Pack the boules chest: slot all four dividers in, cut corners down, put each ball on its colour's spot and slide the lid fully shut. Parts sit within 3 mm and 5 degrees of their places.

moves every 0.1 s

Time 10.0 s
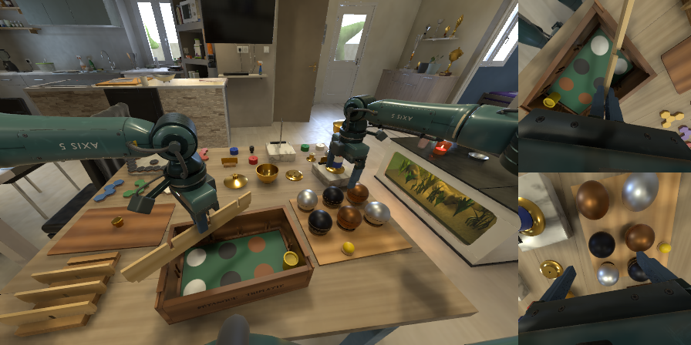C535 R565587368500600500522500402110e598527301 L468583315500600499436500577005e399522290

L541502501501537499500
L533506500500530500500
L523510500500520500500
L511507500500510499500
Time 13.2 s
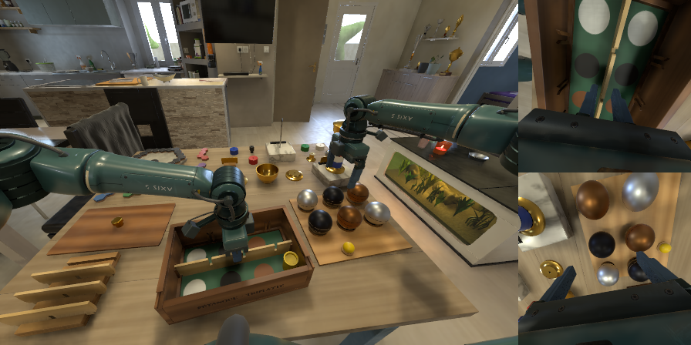C535 R565587368500600500522500402110e598527301 L484605315500600500478500598026e413533300

L486449499
L467461497
L448479494500501500500
L437492493500502500500
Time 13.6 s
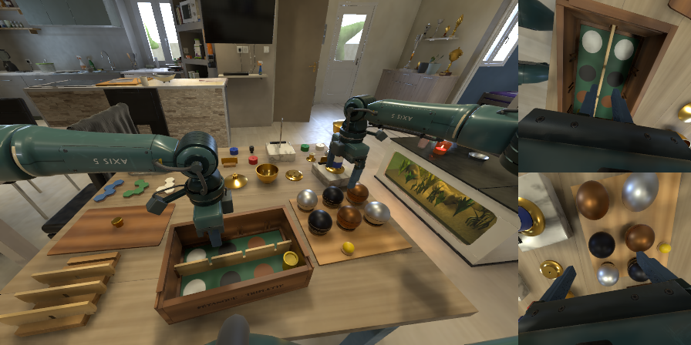C535 R565587368500600500522500402110e598527301 L470589314500600501479499598026e399526292

L436498493e451503460
L436500493499501501500
L436501493499502501500
L435501493500502500500
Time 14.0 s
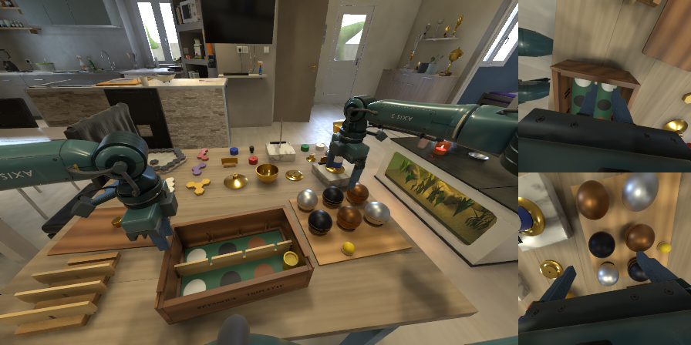C535 R565587368500600500522500402110e598527301 L446589311500600500480500598026e378529273

L435501493
L435500493500501501500
L436500494500502501500
L435500494
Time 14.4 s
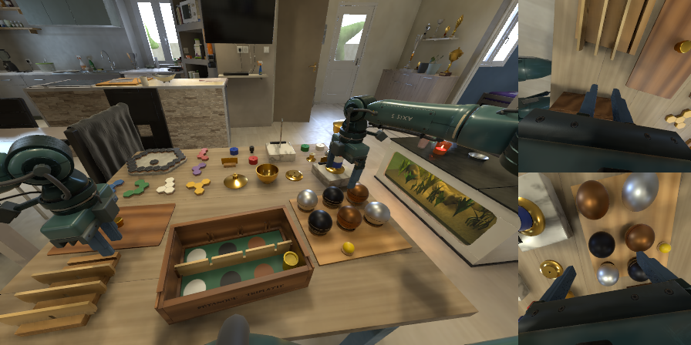C535 R565587368500600500522500402110e598527301 L415589308500600501483499599026e366535251

L436501494499502501500
L437503494
L441507494500501500500
L457514496
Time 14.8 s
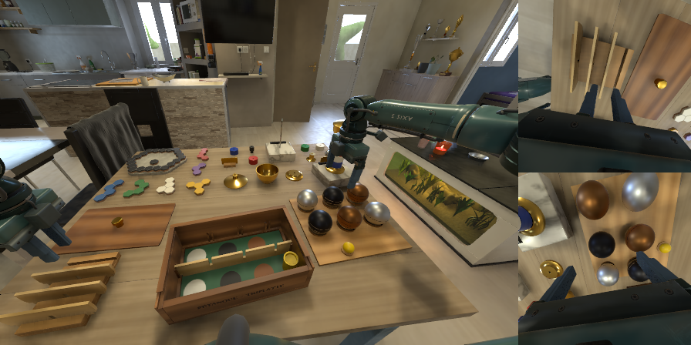C535 R565587368500600500522500402110e598527301 L388590305501600500485500599026e363540235

L476519497500501501500
L491514499
hold
L500500501
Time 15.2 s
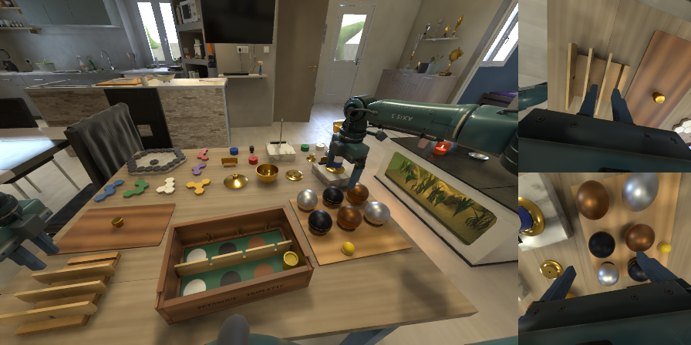C535 R565587368500600500522500402110e598527301 L381596305500600500486500599026e362542232

hold
hold
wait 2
L500510500
L500522499
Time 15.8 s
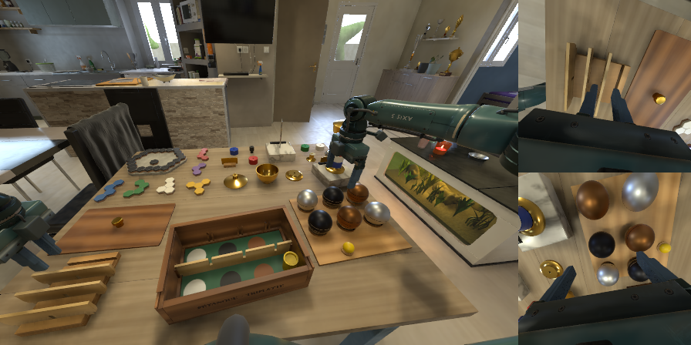C535 R565587368500600500522500402110e598527301 L381598305500600500486500599026e362542233

L500530499
L501532499
L500527500
L500520500
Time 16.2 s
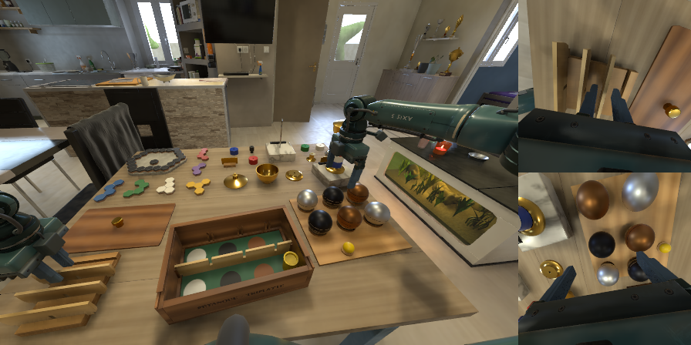C535 R565587368500600500522500402110e598527301 L381611305500600500486500599026e362543233

L500510500
hold
L500500500
hold
L500500500500500499474
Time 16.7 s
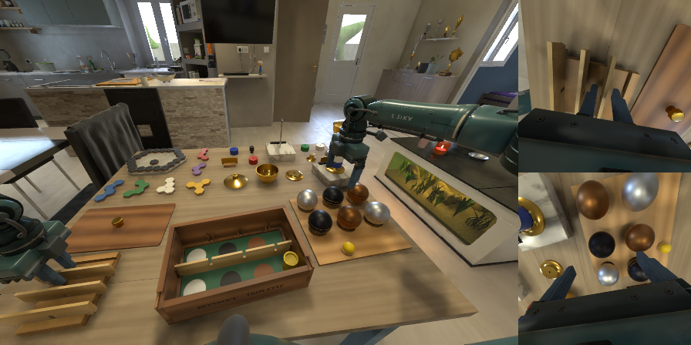C535 R565587368500600500522500402110e598527301 L381612305500600500486500599026e362544234

hold
hold
hold
hold
hold
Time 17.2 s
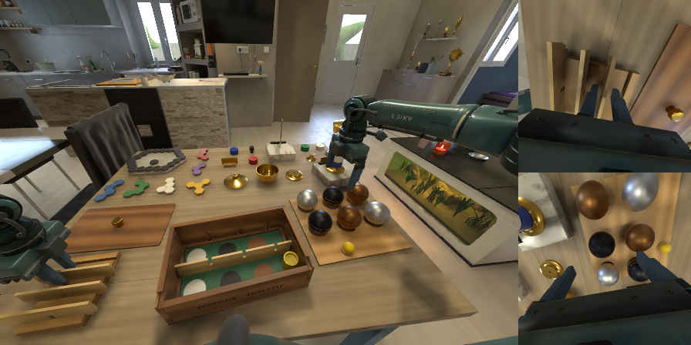C535 R565587368500600500522500402110e598527301 L381612305500600500486500599019e362544234

hold
hold
hold
hold
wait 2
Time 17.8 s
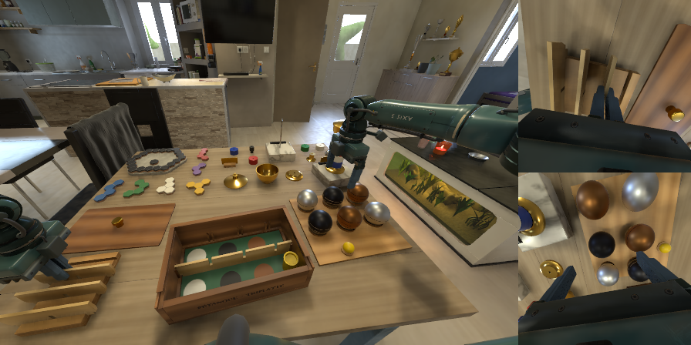C535 R565587368500600500522500402110e598527301 L381612305500600500486500599004e362544234

L500486500
L500470500
L500453500
L504444501500501501500
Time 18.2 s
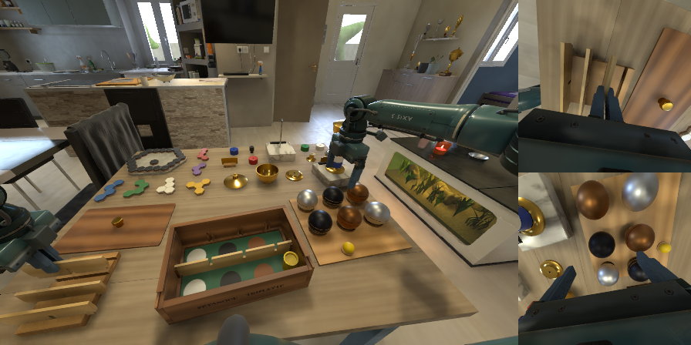C535 R565587368500600500522500402110e598527301 L381601305500600500486500599004e362543232

L519447504500506501500
L537459507499513500500
L553477510499518500500
L561492512500520500500e507486537
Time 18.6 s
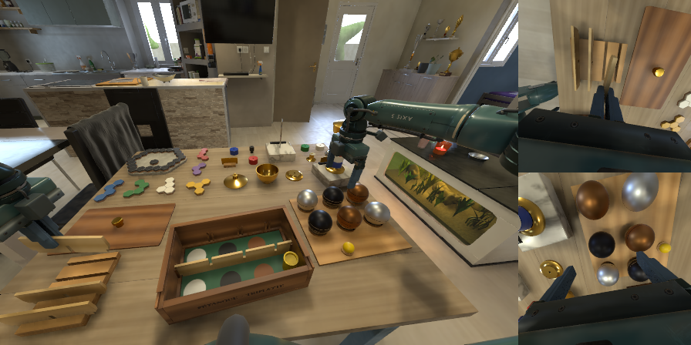C535 R565587368500600500522500402110e598527301 L395583307499600500502500600004e363539241

L565500512500522499500e511487543
L565500511500522499500e515488546
L565501511500522499500
L564501511500522499500
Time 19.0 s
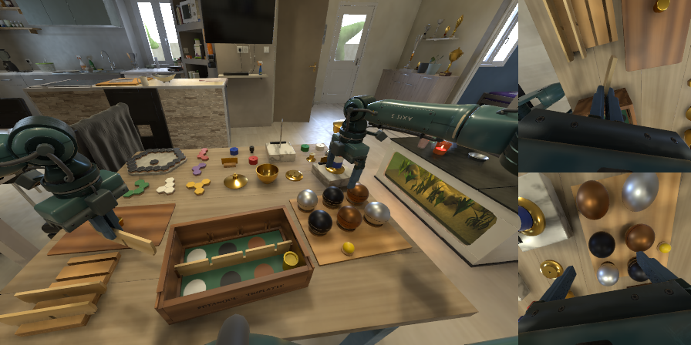C535 R565587368500600500522500402110e598527301 L423583312499600500534500594004e370534260

L565501512500522499500
L564500512500521499500
L564500512500521500500e540491547
L564500512500522500500e545492544
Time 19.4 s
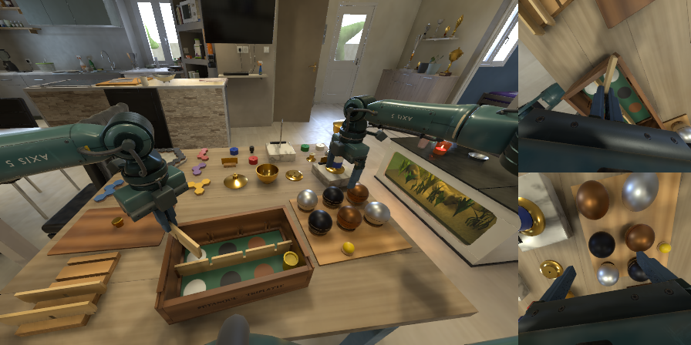C535 R565587368500600500522500402110e598527301 L452583317499600500563501578004e386531282

L564500512501522499500e550495540
L565500512501522499500e553498536
L564500512501522500500e556498531
L564500512500522500500e558500526
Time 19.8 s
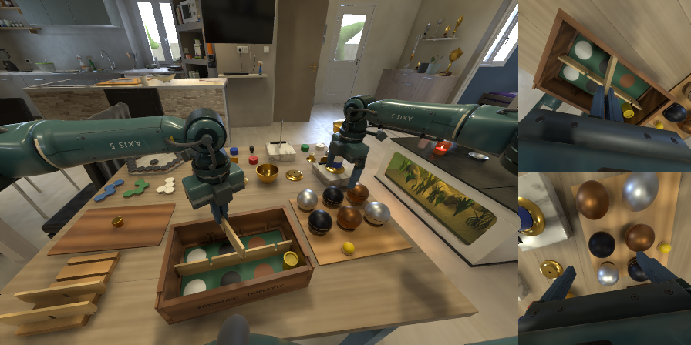C535 R565587368500600500522500402110e598527301 L480583321499600500585501553004e409529298

L563501512500521499500e560502521
L560502512501520499500
L547507509501516499500
L530510506501511500500
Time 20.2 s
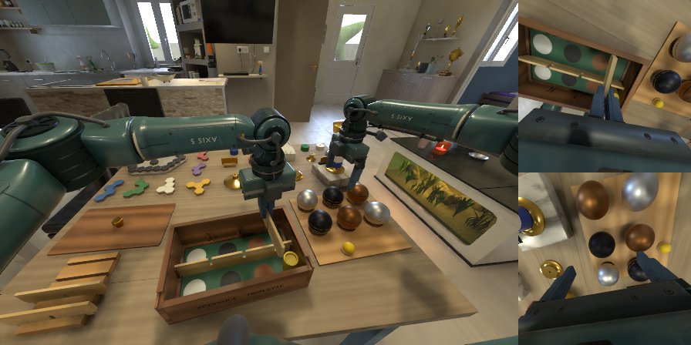C535 R565587368500600500522500402110e598527301 L504584325500600500596500527004e433530304

L514507504
hold
L499500501500500499500
hold
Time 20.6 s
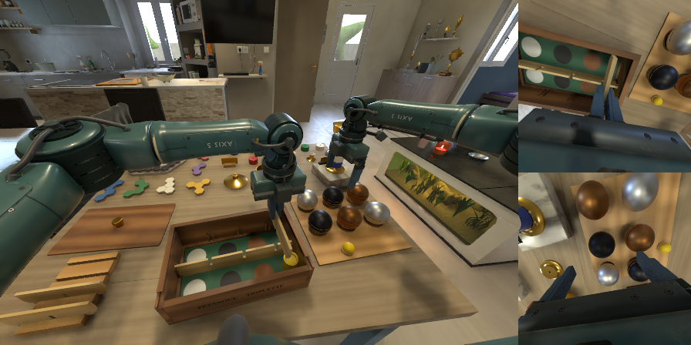C535 R565587368500600500522500402110e598527301 L508586326500600500597500522004e436532304

hold
L500500500
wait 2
L501504499500500501500
L502509497
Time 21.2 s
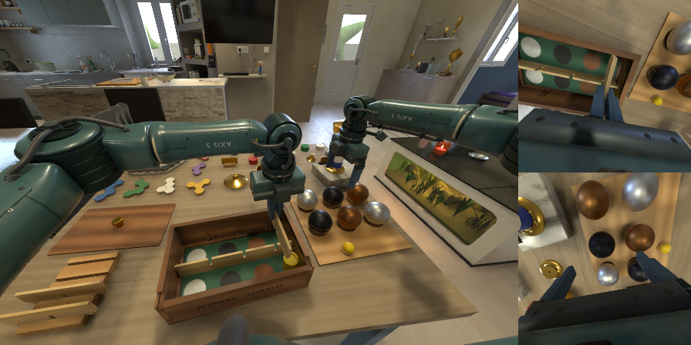C535 R565587368500600500522500402110e598527301 L508587326500600500597500522004e437532305

L501518498
L500526499
L500533499499500500500
L500536499
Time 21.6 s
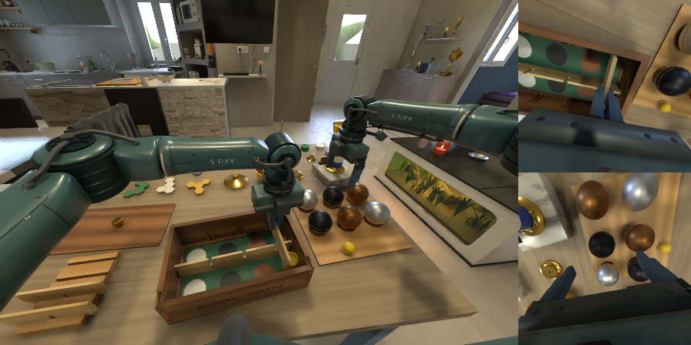C535 R565587368500600500522500402110e598527301 L508597325499600500597501522004e437537305

L500532500
L500525500
L500521500
L500517500
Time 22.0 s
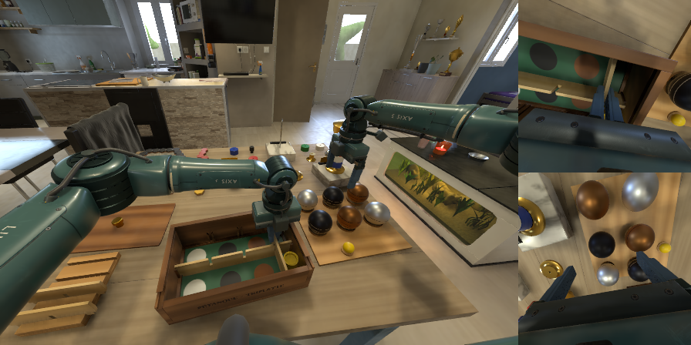C535 R565587368500600500522500402110e598527301 L508609325499600500597501523004e438544305

L500510500
hold
hold
L500500500500500500521
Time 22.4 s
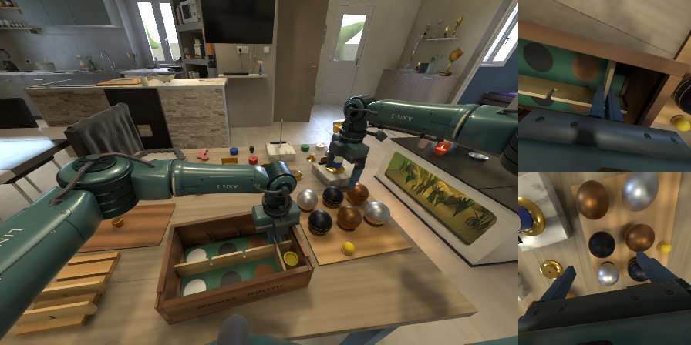C535 R565587368500600500522500402110e598527301 L508612325499600499597501523004e438545305

hold
hold
hold
hold
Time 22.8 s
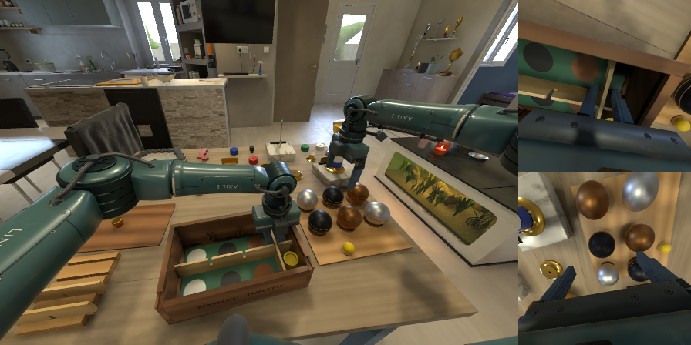C535 R565587368500600500522500402110e598527301 L508612325499600499597501523025e438545305

hold
hold
hold
hold
L500486500
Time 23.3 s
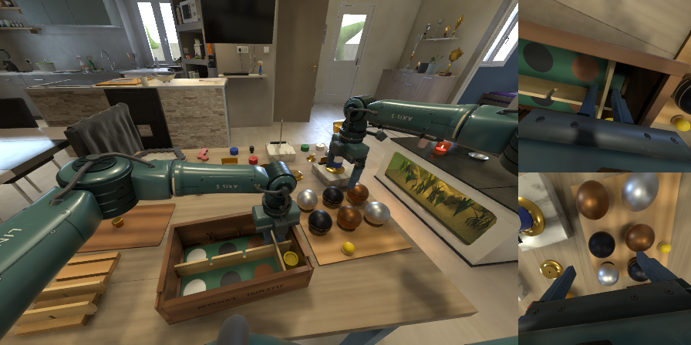C535 R565587368500600500522500402110e598527301 L508612325499600499597501523025e438545305

L499471500
L495455499500498500500
L487448496500495500500
L467460491500488500500
